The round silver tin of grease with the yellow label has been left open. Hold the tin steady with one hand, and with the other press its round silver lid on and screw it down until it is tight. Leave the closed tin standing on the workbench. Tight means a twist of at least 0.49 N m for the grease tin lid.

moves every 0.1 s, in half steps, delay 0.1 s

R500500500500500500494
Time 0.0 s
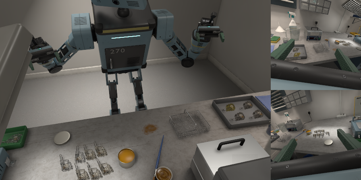C537 R399603438551506414414502449110e358658534 L599597483483506402402505518110e597666561

R513506486507500496500 L493502492503502501500
R536518465519500490494 L483504482510506501495
R559530441533500485500 L471508468514510501500
R576538425541500480500 L463510461517512502500
R577538427539502479500 L461510462518512504500
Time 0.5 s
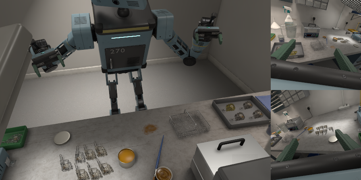C537 R410608427553519417416522451101e350647523 L593598477476515404403502525105e603661560

R567534439532504483500e469426426 L467508468517510502500
R561530449526504486500e476424434 L470508470514508501496
R557528454522504490500e487434434 L472508474512506501500
R550524457517504493500 L476508477510506501500
R544524460515504494500e522498436 L477506478508506502500
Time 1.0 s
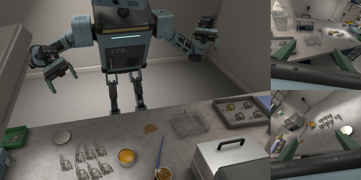C537 R426616412553532421418542461101e346630504 L585601469469527409405497532101e611652557

R547524461515504494500e548544429 L474506478508506502500
R564530450514502497500e575564412 L469510471510508501500
R579538437514502501500 L463512465513510502500
R588540427513502507500 L459514461514508501500
R592542426510502510500 L457514462513508502500
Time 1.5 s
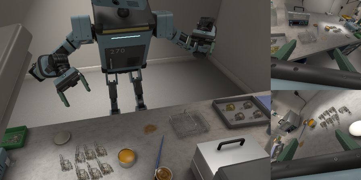C537 R442624399552540424418548469101e360641486 L577603462462535414408491538101e616645554

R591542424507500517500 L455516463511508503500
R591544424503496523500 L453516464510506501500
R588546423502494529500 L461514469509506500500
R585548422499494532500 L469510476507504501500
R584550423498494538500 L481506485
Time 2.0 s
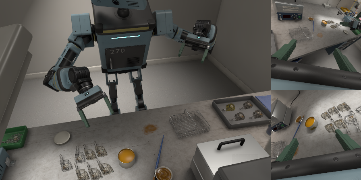C537 R469637376542555428409528469101e394642461 L565607452456544421410486542101e621633544

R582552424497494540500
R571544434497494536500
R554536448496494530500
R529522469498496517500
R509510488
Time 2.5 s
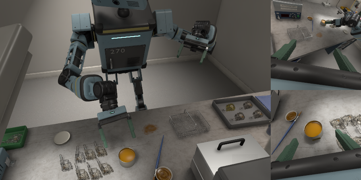C537 R485647361528564428407501464101e415635452 L564608451456543421410486542101e621633543

R499504498500500500500
R498502501
R499500503
R511500517503498501500
R526496536504494503500
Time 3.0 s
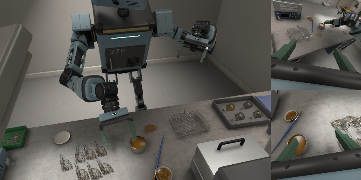C537 R487647362528564429407500463101e417634452 L564608451456543421410486542101e621633543

R536494546505492502500
R536494549505492502500
R524496532504494503500
hold
hold
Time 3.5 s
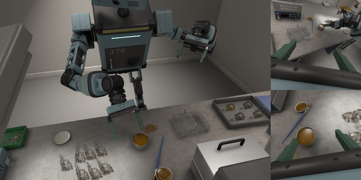C537 R494646371531567433409500458101e418635452 L564608451456543421410486542101e621633543

hold
R479496502502494504500 L483502489488504507500
R457492505505488509500 L463504477474506514500
R438488506507484512500 L446506468461506521500
R425486509509480516500 L440508464455506526500
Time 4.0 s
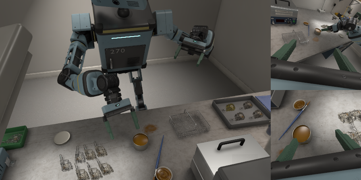C537 R487645372532570436412497453101e415634452 L558608448451530418413485547101e618640543

R419490510509476520500 L439510463454508529500
R418492508511474524500 L443510465456508533500
R418496508512472526500 L449510468460508535500
R418502508514470526500 L456512474464510538500
R422504508515468528500 L467514477471508538500e446540502
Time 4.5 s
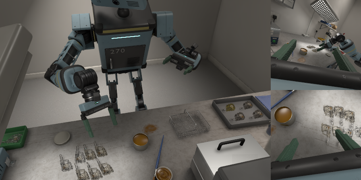C537 R465643374529582450428485433101e400627452 L544611439444480420422481559101e597666541

R427506508515468528500 L480514479480506538500e418552494
R427506508516466525500 L484516479487508543500e373566489
R421508509519462526500 L483522477492512552500e344564484
R414508510520460528500 L478528468503514560500e360544485
R413508508521460527500 L474532460517516561500
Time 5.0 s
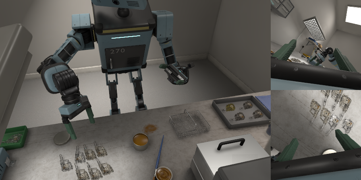C537 R444645376519594473458483411101e394619452 L538616432455447428440459568101e569681540

R422506508521464523500 L466528457526514545500
R436506507518470517500 L458522459529510521500
R444506505516474517500 L456516460529506507500
R454504504512478514500 L456512465524504498500
R467504502509484509500 L463512470519502490500e648406434
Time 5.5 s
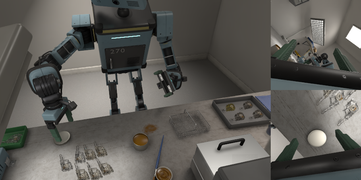C537 R425647378506600494489494401101e393612451 L527622421462454420462429559101e568679533

R473504501507488508500 L470514470516498483500e616402433
R476504502506490506500 L470514470516498480500e577412436
R479504502506492506500 L466514466516498475500e551418434
L456518456519498465500e534408420
R497500499 L450524445522496452500e520398410
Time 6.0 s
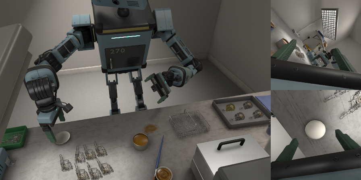C537 R419648379500600500499500400101e395610450 L516626411456478413445430546101e596652511

R499500498500500500500 L451536434522494440500e497394406
L456548422523492429500e474400405
R500500500 L467560413521492421500e456396406
L480572413522492418500e441390411
L494564421517492427500
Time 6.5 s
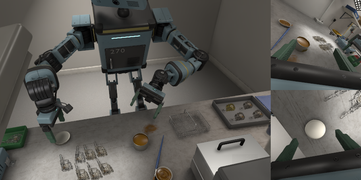C537 R419648379500600500499500400101e395610450 L507639392461519410411467531101e591630490

L500554436513494441500
L501534461508496464500
L500512484503498485500
hold
hold
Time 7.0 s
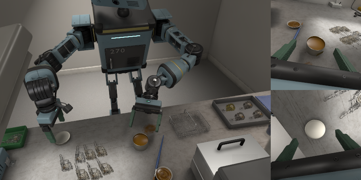C537 R419647379500600500499500400101e395610450 L507649380476539411403500526101e577614478

hold
hold
R503518501500500500496 L497516490500500500491
R504538503500500500488 L494534480500500500480
R501550502 L489546472
R501548502500500500495 L487546468500500500493
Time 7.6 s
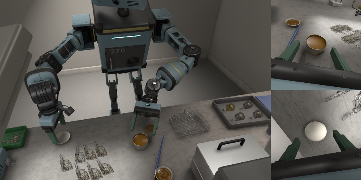C537 R419654379500600500499500400089e394613451 L505655376476539411403500526081e573618477

R501538502 L490536473
R503524501 L495524482
R502510499 L500510491
R500504500 L501504497
hold
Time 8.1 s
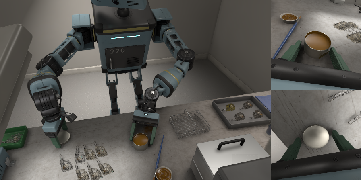C537 R419660379500600500499500400084e394616451 L504661372476539411403500526076e568621476

R500500500500500500471 L498500501500500500474
R500500500
hold
hold
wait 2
R508480502500496500500 L493490508
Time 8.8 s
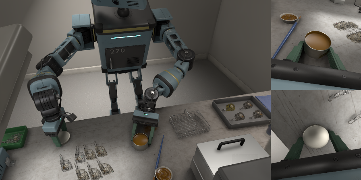C537 R419660379500600500499500400069e394616451 L504661372476539411403500526063e568622476

R520460503500490500500 L482482521
R535446506500482500500 L468476538
R549448510500478500500 L458482552
R567460514500472500500 L450490559
R581474515500468500500 L447500562
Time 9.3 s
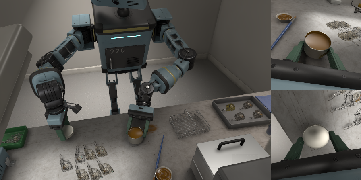C537 R428649381500600500514500401069e398611449 L496657381476539411403500526063e569621476

R588486516502466499500 L452510555
R594490518502464499500 L462518543
R597492520499464498500 L475520529
R597494520499464498500 L484518517
R596496519500464500500 L493512508
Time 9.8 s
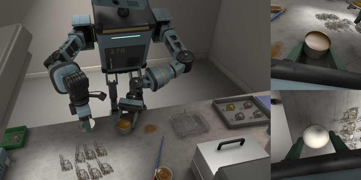C537 R450646385500600500542500409069e408609447 L486660393476539411403500526063e567625477

R596494519500466500500
R596494519499468498500
R589498518499470498500
R574500515500476500500 L500502500
R558500510500484500500
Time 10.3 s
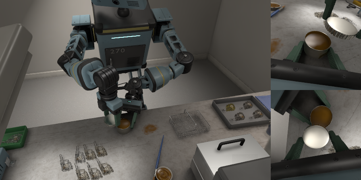C537 R478644391500600500570500429069e429606447 L485661394476539411403500526063e566626477

R532500505
R510502501500498500500
hold
hold
R502508499
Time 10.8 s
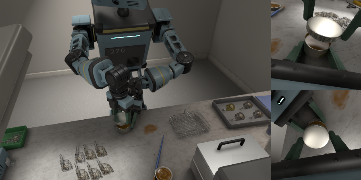C537 R484645392500600500574500432069e433606447 L485661394476539411403500526063e566626477

R503518501
R504524500
R504526500
R503524501
R502520499e502520504
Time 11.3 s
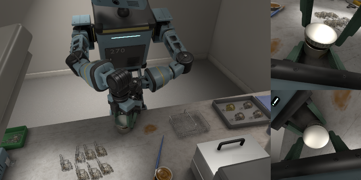C537 R485650392500600500574500432069e433609447 L485661394476539411403500526063e566626477

R499514498e503514501
R500512500
hold
hold
R500502500500504500500
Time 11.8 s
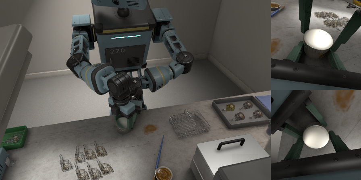C537 R485653392500600500574500432069e433611447 L485661394476539411403500526063e566626477

R500504500500526500500
R500504500500552500500
R500506500500570500500
R500506500501578502500
R500506500501580502500
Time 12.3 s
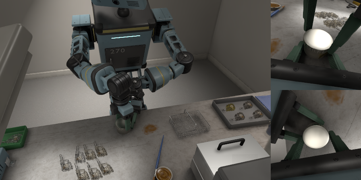C537 R485653392500600500541500409069e433611448 L485661394476539411403500526063e566626477

R500504500500580500500
R500504500500580500500
R500504500501582502500
R500504500501582502500
R500504500501580502500
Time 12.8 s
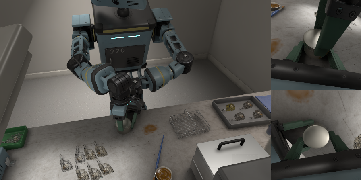C537 R485653392500600500469500405069e434612448 L485661394476539411404500526063e566626477

R500504500500580500500
R500506500500582500500
R500504500501582502500
R500504500501580502500
R500504500501580502500
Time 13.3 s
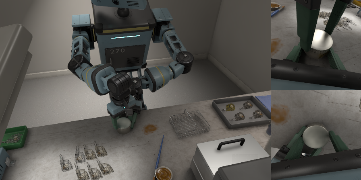C537 R485653392500600500413500451069e434614448 L485661394476539411404500526063e566626477

R500504500501580502500
R500504500501580502500
R500504500501580502500
R500504500501576502500
R500504500499562503500
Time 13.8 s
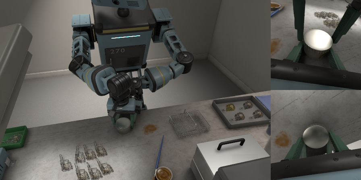C537 R485653392501600500403501522069e435615448 L485661394476539411404500526063e566626477

R500504500499544503500
R500504500501526502500
hold
hold
R500504500501506502500
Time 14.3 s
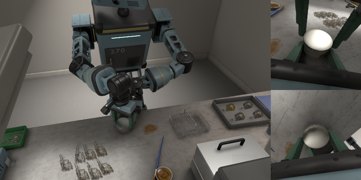C537 R485653392500600500412501547069e435615448 L485661394475539411404500527063e567626477

R500504500501510502500
R500504500501512502500
R500504500501512502500
R500500500500498500500 L500500500500500500500
hold
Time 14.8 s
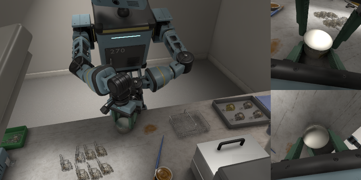C537 R485653392500600499414500551070e435616448 L485661394475539411404500528063e567626477

hold
hold
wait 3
R500500500500498500512
hold
hold
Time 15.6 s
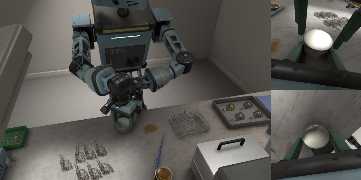C537 R485653392500600500413500549081e435615448 L485661394475539411404500528063e567626477

hold
R497496499500500500505
R492480502
R485464506500500500506 L500498496
R471452513e459480492 L501488486
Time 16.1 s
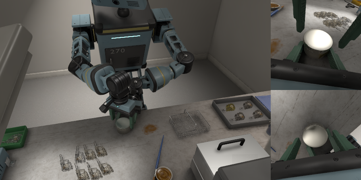C537 R484650392500600499413500549092e434615448 L485661394475539411404500528063e567626477

R458450518500500500504e438474490 L505478472
R443452524e421474493 L508474455
R433458532e410474497 L511482440
R427458533e403464502 L514486424
R428464532502500499503e409458508 L515496419
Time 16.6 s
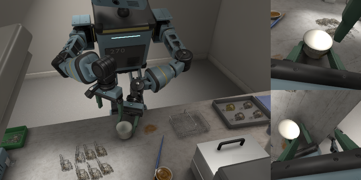C537 R468637399500600499413501549096e411607446 L488656380475539411404500528063e562621474

R440470528e426462510 L515500419
R457478521e447472511 L515506426
R476492511 L512518441
L509520457
L505522472
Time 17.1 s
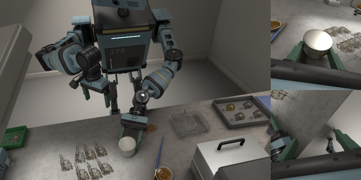C537 R458632404501600499413501549099e399601449 L491658363474539411404500528063e551619472

L502518483500500500515
L501510493
hold
hold
R500500500 L502498504500500500504
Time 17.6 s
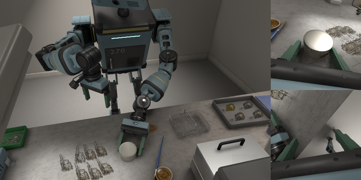C537 R458632404501600499413501549099e399601448 L491661359474539411404500528078e544621472

L505490513
L507480526500500500506
L512468539
L513460550500500500508
L516454555
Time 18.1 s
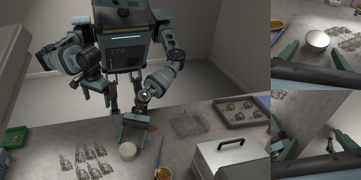C537 R458632404501600499413501549099e399601448 L493656366475539411404500528094e554619472

L516454555500500500504
L512462548
L509470534
L504486516
R500500500 L500496504
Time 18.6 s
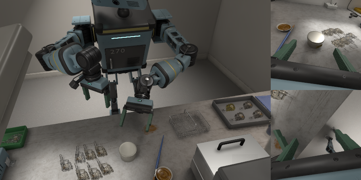C537 R458632404501600499413501549099e399601448 L497646378475538411404500528100e570614475

hold
hold
L500500500
hold
hold
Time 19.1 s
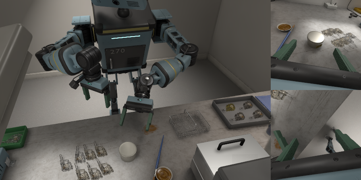C537 R458632404501600499413501549099e399601448 L497646378475539411404500528100e570613475

hold
hold
hold
hold
hold
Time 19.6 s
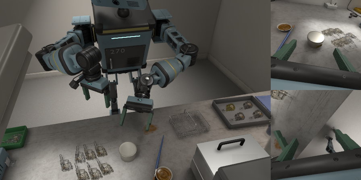C537 R458632404501600499413501549099e399601448 L497646378475539411404500528100e570613475

done
